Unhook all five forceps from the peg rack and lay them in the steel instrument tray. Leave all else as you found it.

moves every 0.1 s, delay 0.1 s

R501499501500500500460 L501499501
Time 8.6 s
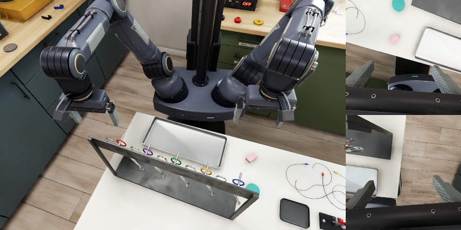C555 R438639341500600500401500511110e445590419 L556635337500600500401500511110e596586404

R505502500496502501460 L504499501
R513506498490505502460 L510500501
R521508496485507503460 L518500502
R525508494482508504460 L526499502
R528509493482508504460 L533499502
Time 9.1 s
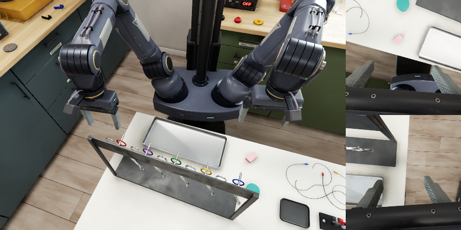C555 R444642340496599484402499519071e447588426 L562635337500600500401500511110e597586406

R530510492482507504460 L538500502
R529510492481507503470 L541500502
R528509492481506503500 L543499503
R526508492481506503500 L544499503
R525508492481506503500 L544500502
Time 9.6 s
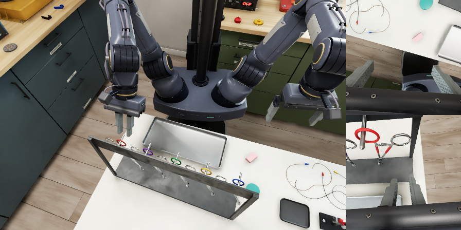C555 R459647335485587453405501532022e448587437 L583635338500600500401500511110e602587412

R521508493481505502500 L542500502
R518508493480504502500 L542499502
R514508494480504502500 L539499503
R510507494481504501500 L533499503
R507507493480504501500 L526499502
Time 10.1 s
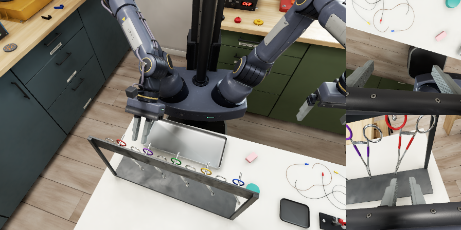C555 R469652330476562425408511539022e448587438 L607635339500600500401500511110e605587416

R503505493480504501500 L518499501
R499504492480503500500 L511500501
R496503491480503500500
R494502490479503499500
R493501488479502499500
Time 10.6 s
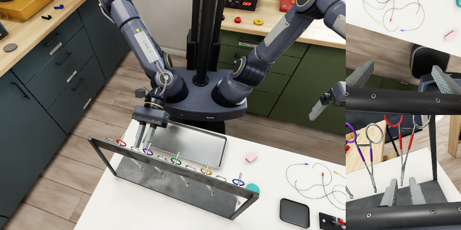C555 R469655325470531410411525538022e449587426 L612635339500600500401500511110e605587416

R493500487481502498500
R493499487483502498500 L500499501
R494499486487501498500
R494499486493501499500
R495498490
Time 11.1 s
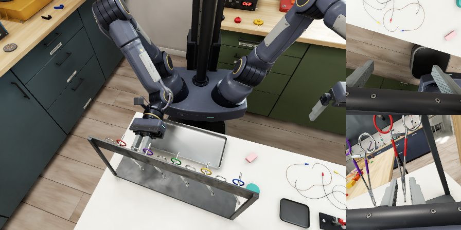C555 R465655317469509405413536532022e449591410 L612635339500600500401500511110e605587416

R497499496
hold
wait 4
R500499502 L499498502
hold
hold
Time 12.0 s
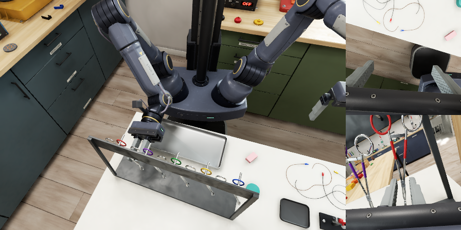C555 R465655316468508406413536533022e449591410 L612635339500600500401500511110e605587416

hold
R500499501500500500478
hold
hold
R499499501
hold
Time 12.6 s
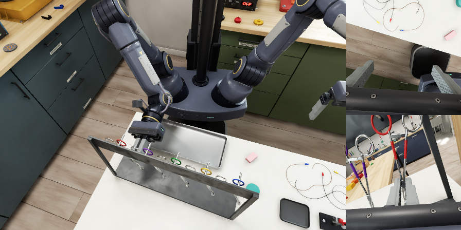C555 R465655316468508406413536533007e449591410 L612635339500600500401500511110e605587416

hold
R500498502
R502494507
R504490513
R507491520
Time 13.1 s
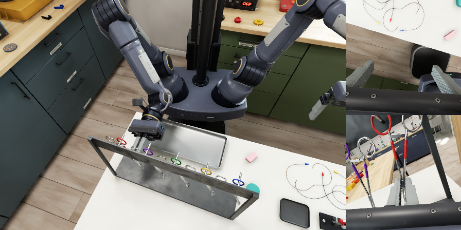C555 R466653319468508406413536533007e449590413 L612635339500600500401500511110e605587416

R508495523501501498500
R506498520504505494500
R504500515507509491500
R505502513508511489500
R507503512509512487500
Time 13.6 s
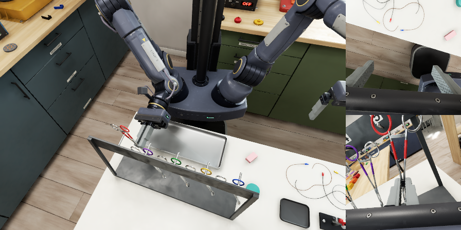C555 R469653328460520411422543545007e450588420 L612635339500600500401500511110e605587416

R508504512509512487500
R509504512509511487500
R510505511508511487500
R511506510508511487500
R511507509508511487500
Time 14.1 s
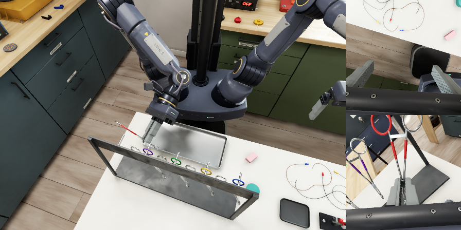C555 R474655333450545426445550567007e452587420 L612635339500600500401500511110e605587416

R512507508508511487500
R512507508508511487500
R513508508508510486500
R514508507508510486500
R514509506507510486500
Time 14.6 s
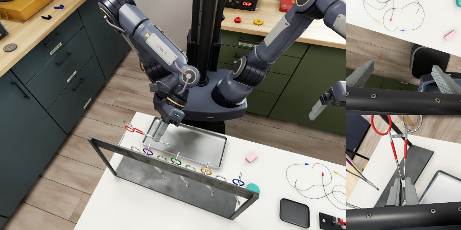C555 R481660337452567444473549583007e454588415 L612635339500600500401500511110e605587416

R514509505507510486500
R513509505507510486500
R514510505508510486500
R514511505508510485500
R513510504507510485500
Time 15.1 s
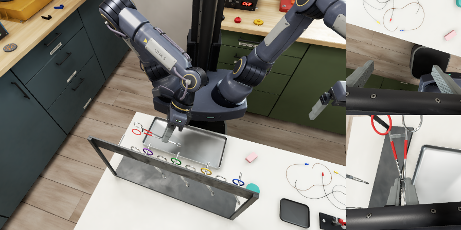C555 R489665340463585463502540592007e455589410 L612635339500600500401500511110e605587416

R512510504507509485500
R513511504507509485500
R512511503507509485500
R511511503507509485500
R509511503508509485500
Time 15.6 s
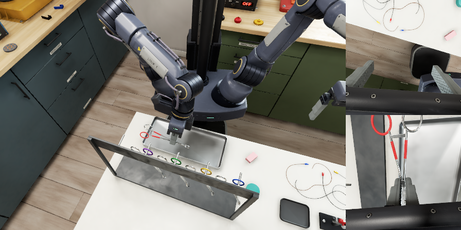C555 R496672341484597480527524593007e453591406 L612635339500600500401500511110e605587416

R508512503508508485500
R507511503507508485500
R506510503507507486500e488507494
R504509502506506488500
R502505501503504493500
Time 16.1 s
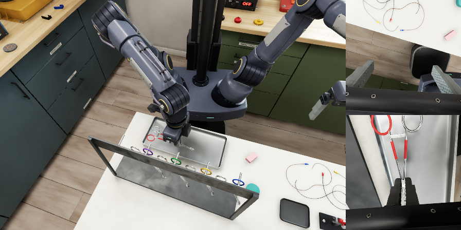C555 R499678342508600494543502590007e448594403 L612635339500600500401500511110e605587416

hold
hold
hold
R499509501500499500500
R499517501
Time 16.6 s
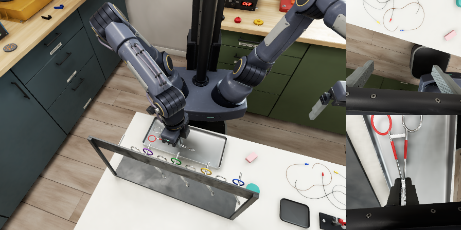C555 R500679342510599495544500590007e448594403 L612635339500600500401500511110e605587416

R499516501
R499510501
R499505501
hold
R500499501
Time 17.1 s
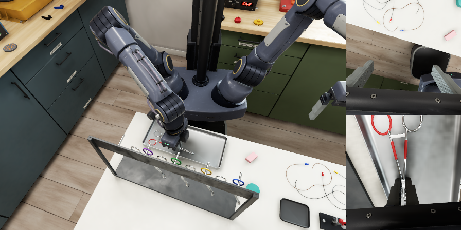C555 R499685342510599495544500590007e448595401 L612635339500600500401500511110e605587416

hold
hold
hold
R500499501500500500515
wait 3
R499500501
hold
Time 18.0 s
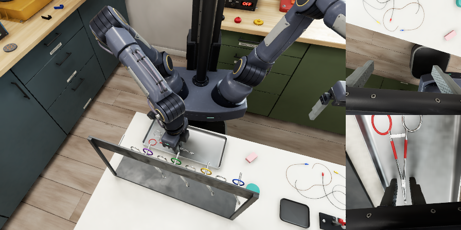C555 R500685342510599495544500590022e448595401 L612635339500600500401500511110e605587416

R499496501500500501500
R499488501499499502500
R499482500497497505500
R497482499494495510500
R496484498493493514500
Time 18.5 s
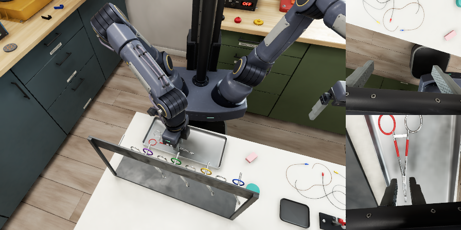C555 R499680342505600492541505591022e449594402 L612635339500600500401500511110e605587416

R495484497492492516500
R494484496492492516500
R494485497493492515500
R494486496493491515500
R494486495492490515500
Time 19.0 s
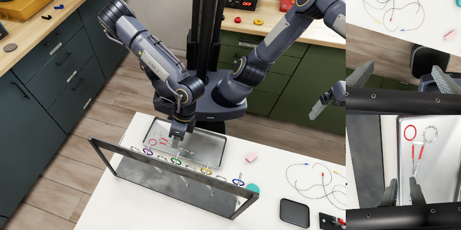C555 R496672339479595477523527594022e455591404 L612635339500600500401500511110e605587416

R494487495492491514500
R493488494493491514500
R493489493493491515500
R494490493492490515500
R494490493492490515500
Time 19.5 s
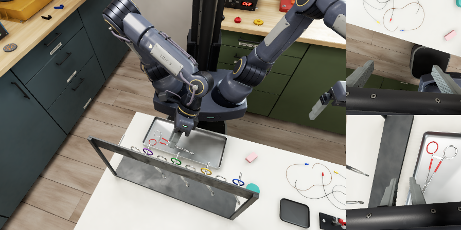C555 R493665335459581457494544590022e459590405 L612635339500600500401500511110e605587416

R493490492493490514500e502500498
R493491491493490514500
R494492490492490513500
R494493490492490514500
R494493490492489514500
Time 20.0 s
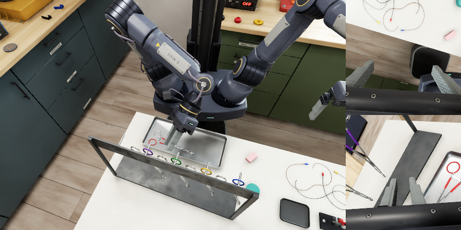C555 R490660330450561439465550579022e461589405 L612635339500600500401500511110e605587416

R494493489492489513500
R494494489492489513500
R494495488492489513500
R495495488491489513500
R495495488491489513500
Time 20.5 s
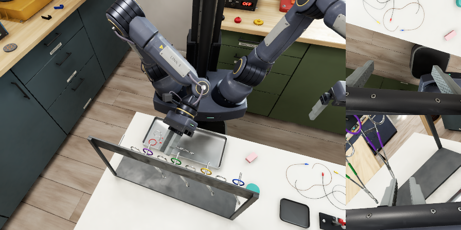C555 R487658323452539421438549562022e461590404 L612635339500600500401500511110e605587416

R495495487491489513500
R495496487492489512500
R496497486492489512500
R496497486491489512500
R496497487492490510500
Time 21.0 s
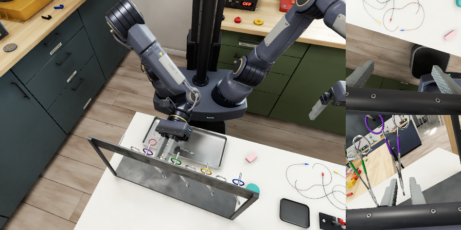C555 R485656316462518409419541542022e461591401 L612635339500600500401500511110e605587416

R496498489494493507500
R495498488
R496499490
R497499495500500500500
hold
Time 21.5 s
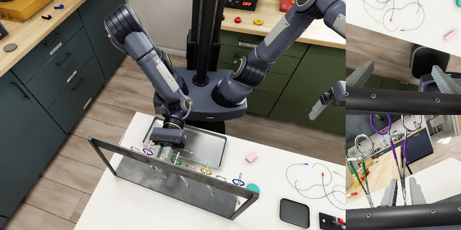C555 R483656309469508405413536532022e460593398 L612635339500600500401500511110e605587416

hold
hold
R500499501500500500478
hold
hold
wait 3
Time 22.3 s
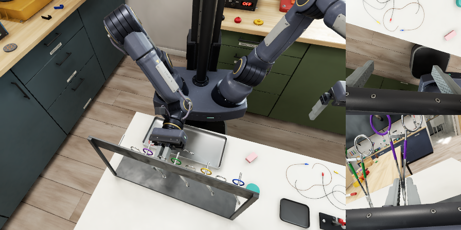C555 R483655309469508405412536532007e460593398 L612635339500600500401500511110e605587416

hold
hold
R501497504
R503492509
R505490516
R507492522500501499500
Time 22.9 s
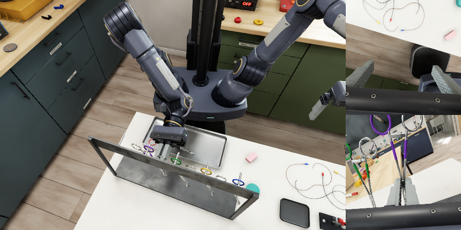C555 R484653313469508405412536532007e460591401 L612635339500600500401500511110e605587416

R507496523502503496500
R505499519505506492500
R503502515508508489500
R503503514508509487500
R504503515509510486500
